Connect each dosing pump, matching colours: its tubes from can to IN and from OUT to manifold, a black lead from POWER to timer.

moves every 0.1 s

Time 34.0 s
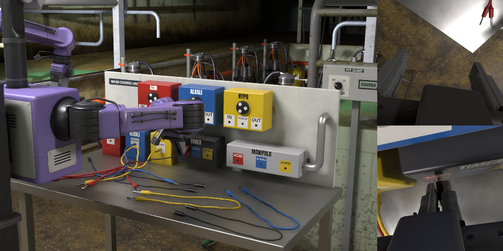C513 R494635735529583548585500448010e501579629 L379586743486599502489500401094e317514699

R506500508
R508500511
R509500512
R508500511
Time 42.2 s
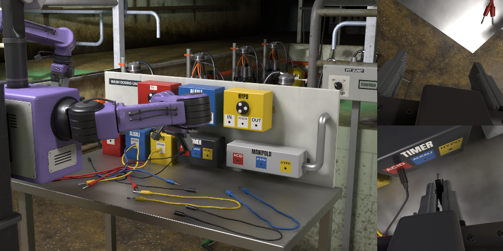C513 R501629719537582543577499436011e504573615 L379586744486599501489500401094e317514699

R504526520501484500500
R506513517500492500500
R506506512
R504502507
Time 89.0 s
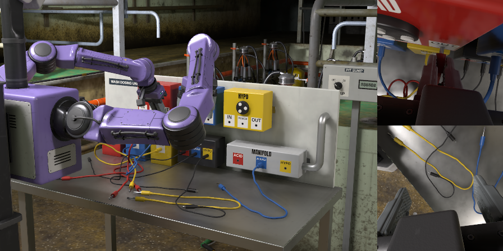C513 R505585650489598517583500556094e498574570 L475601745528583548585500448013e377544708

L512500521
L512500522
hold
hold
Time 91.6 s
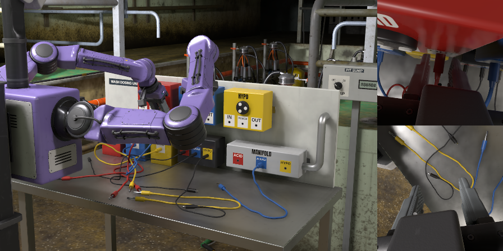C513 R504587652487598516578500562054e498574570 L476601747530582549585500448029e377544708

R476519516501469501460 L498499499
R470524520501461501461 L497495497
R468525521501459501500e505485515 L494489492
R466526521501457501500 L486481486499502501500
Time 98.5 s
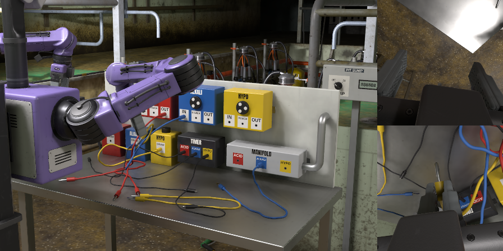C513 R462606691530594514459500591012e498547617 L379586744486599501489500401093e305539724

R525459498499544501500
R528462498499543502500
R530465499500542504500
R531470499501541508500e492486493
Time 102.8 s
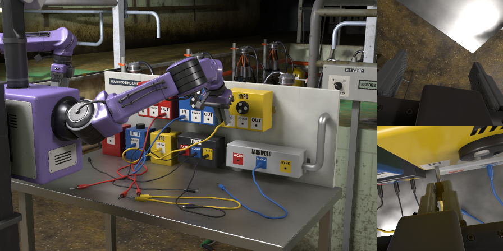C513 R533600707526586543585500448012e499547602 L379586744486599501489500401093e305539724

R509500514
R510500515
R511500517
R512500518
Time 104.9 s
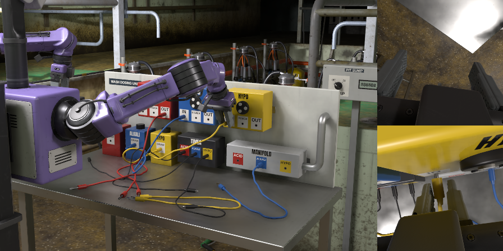C513 R534603709526587543585500448022e500548605 L379586744486599501489500401093e305539724

hold
R499500501500500500478
R500500500
hold
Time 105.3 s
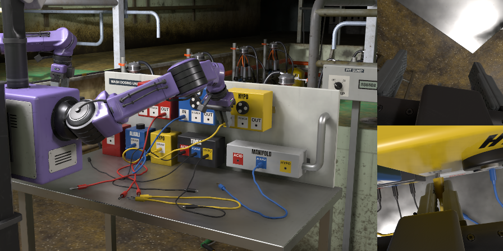C513 R534603710526587543585500448013e500548605 L379586744486599501489500401093e305539724

hold
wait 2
R503500504
R506500509
R509500513
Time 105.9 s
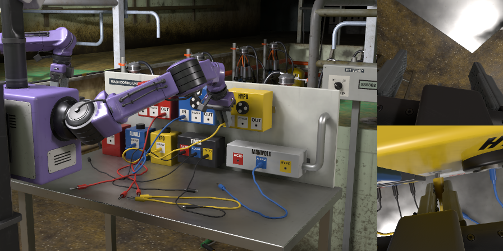C513 R534603710525587542586501448012e499548606 L379585743486599502489500401093e305539724

R511500517
R512500517
R511500516 L502502505
R508500512
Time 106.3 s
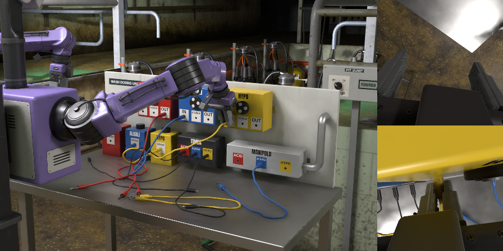C513 R535603711524588541586500448012e499548609 L378585743487599502489500401093e305539724

L502502504
hold
hold
R503500505
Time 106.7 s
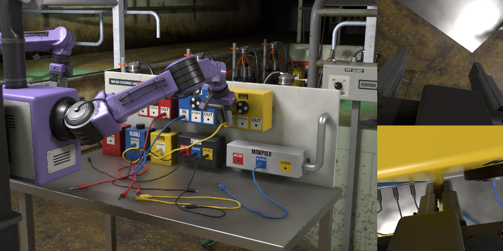C513 R535603711524588541585500448012e499547610 L378585743487599502489500401093e305539724

R499500498
R499500497 L503502504
R498500497
hold
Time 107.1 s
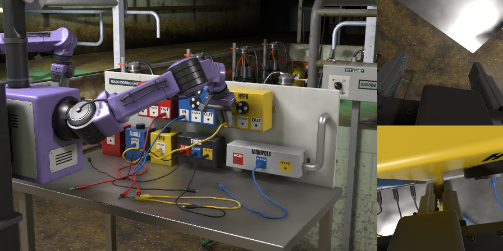C513 R535603711526587543585500448012e499547607 L379586744486599501489500401093e305539724

R499500498 L500500499
hold
R499499499500500500500 B500500500
hold
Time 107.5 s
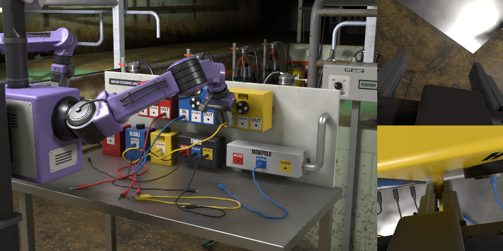C513 R535603711526587543585500448012e499547606 L379586744486599501489500401093e305539724

hold
hold
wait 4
R499499499500500500517 L500500498500501500460
R499499498 L505503493500504499460
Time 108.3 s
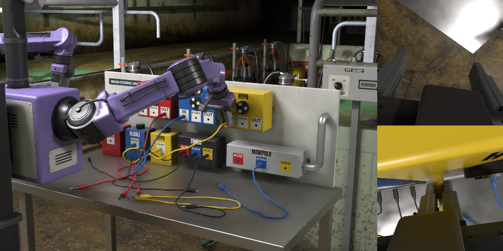C513 R535603711526587543585500448014e499547607 L379586744486599501489500401082e305539724

R499499497 L512507486500509498460
R500500497 L525515475499517496460
R500500498 L535522465499524495465
R499496496 L543527457497529494500e524512515
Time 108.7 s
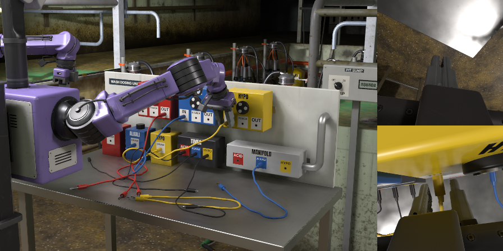C513 R534603710526587543585500448029e499547606 L386591737490599503472500404003e308540726

R496490492500499500500 L547529453497531493500e529515516
R491481485500498500500 L548530451496532493500e535516516
R485476477499495500500 L548530450495533493500e539517514
R481476468497488501500 L547529449494533493500e543519513
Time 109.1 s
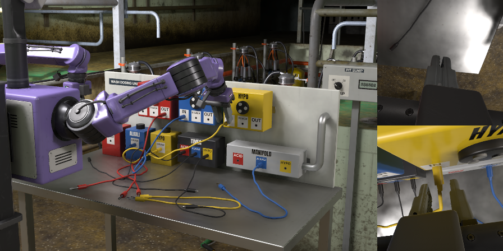C513 R532598706525587543586500450029e499547600 L403601720498600501438499422003e321545731

R478481460495479502540 L547530448494533494500e547522511
R476487453492470503540 L547530449494533494500e551525508
R475491449491465503540 L548530449493533495500e555528504
R474493446489462502540 L547530449492533495500e555530500
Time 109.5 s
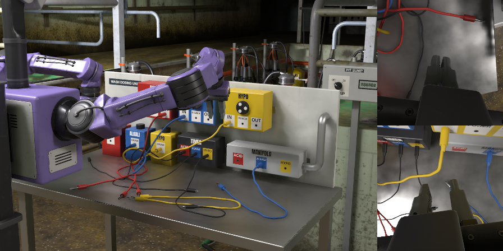C513 R524592690510590542598499478029e500553586 L419612702503600493412499453003e339553734

R473494446489461501540e501530473 L546530449492533496500e558532494
R473494445489460500540e501531478 L545530449492532497500e559534488
R475494445489460499524e500530481 L545530449492532498500e559535482
R477494446489461497500e498525484 L544529450492531499500e559535476
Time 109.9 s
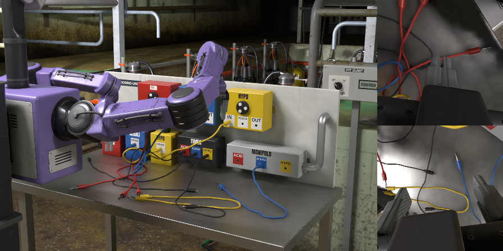C513 R514590671492595531597499526093e500565577 L435622684501598482400499491003e360565730

R479494449490464497500 L541527454493530499500e552534472
R483495459492472497500 L532521463494524499500e540527474
R488496471494480498500 L522515474496517499500e528520479
R494498485497489498500 L511509487
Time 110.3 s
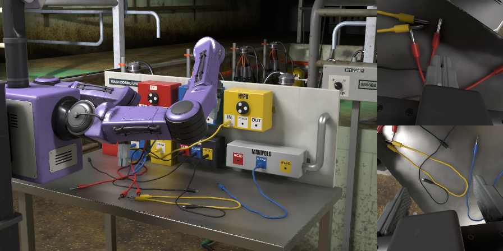C513 R508588656487597518581499559093e499571572 L448630670494597475402499522003e376575721

R497499494
L501501500
hold
L500499500500500500500
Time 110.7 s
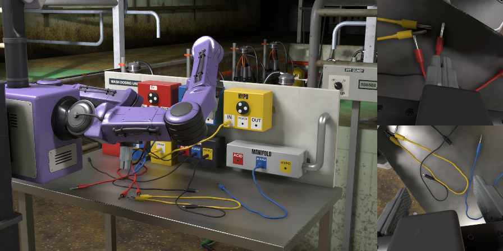C513 R508588654487598517578500562093e499572572 L449631668494597475403500525003e377576720

hold
hold
L500507498496500501500
L500515495490500502500
L501528491482500504500
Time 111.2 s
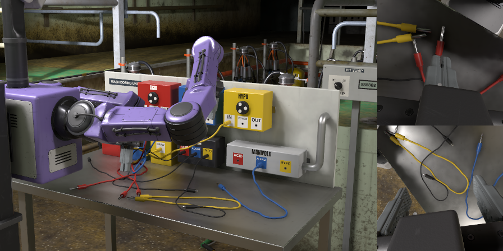C513 R508588654487598517578500562093e499572572 L449634667492594468403500525003e377578720

L501536490477500506525
L501535490478500506500
L500526492483500504500e499534494
L500514495491499502500
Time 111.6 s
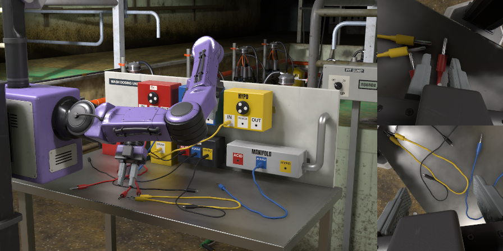C513 R508588654487598517578500562093e499572572 L449645664486583446403500525028e377591718

hold
hold
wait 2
L498503501
L497506501
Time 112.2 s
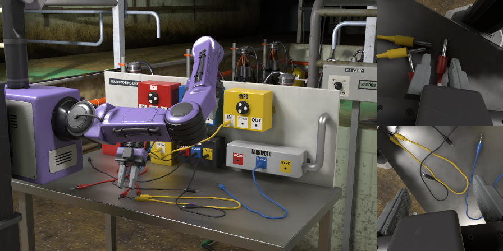C513 R508588654487598517578500562093e499572572 L449646664486582445403500524028e376594718

L496511501
L497512501
L498511500
L499508500
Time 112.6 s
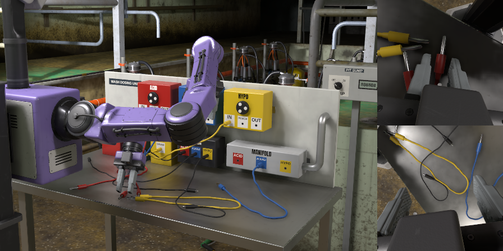C513 R508588654487598517578500562093e499572572 L448650664486582445403500524028e376596718

hold
L500502500
hold
L500500500500500500472
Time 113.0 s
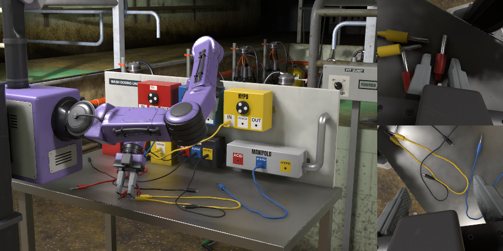C513 R508588654487598517578500562093e499572572 L448651664486582445403500524028e376596718

hold
hold
hold
hold
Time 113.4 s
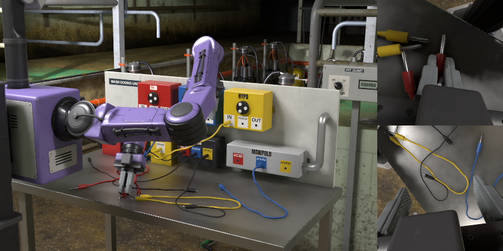C513 R508588654487598517578500562093e499572572 L448651664486582445403500524013e376596718

hold
L500492500500499500500
L500481500500496500500
L501466502500489500500e490485513
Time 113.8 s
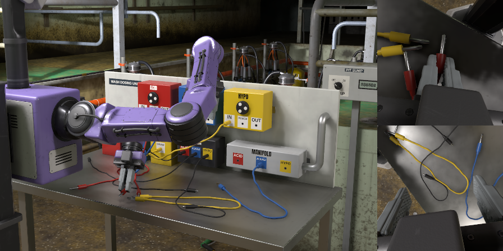C513 R508588654487598517578500562093e499572572 L448648664488582445402500521013e375595719

L502455503500480500500e483480519
L503449507500470500500e475477524
L504449511500463500500
L504451516499460500500
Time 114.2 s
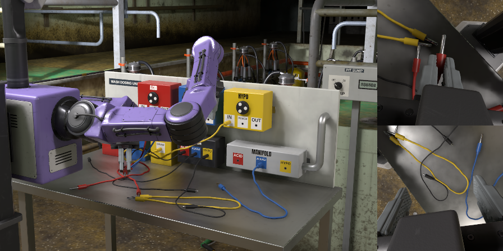C513 R508588654487598517578500562093e499572572 L449630667509583445401500484013e368587727

L505452521499459500500
L504454527499458500500e466464518
L503457532500458500500e466463514
L502462537500458500500e466462510
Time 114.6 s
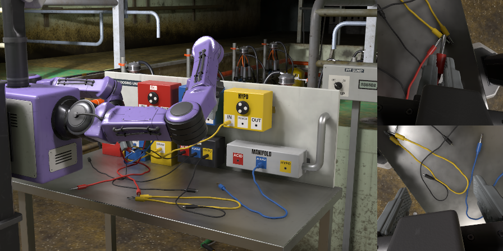C513 R508588654487598517578500562093e499572572 L451614677536582456422500437013e355574734

L501466542500458500500e467460506
L501471546500457500500e470461502
L500475550500457500500e472463499
L498482553500458500500e476466496
